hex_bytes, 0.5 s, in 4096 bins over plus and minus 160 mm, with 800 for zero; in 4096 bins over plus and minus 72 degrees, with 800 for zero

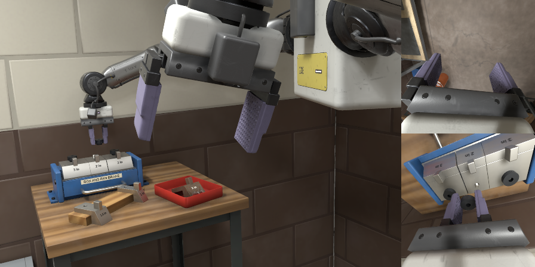R -327 220 1172, 0 100 0, -94 0 -34, 27. L -5 61 361, -29 95 16, 92 23 31, 94. Base. Camera 371, -1 18 98, 100 5 0

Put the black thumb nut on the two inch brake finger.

81A8CD8FC7FA7F97CFD00800800800800800800000800800800
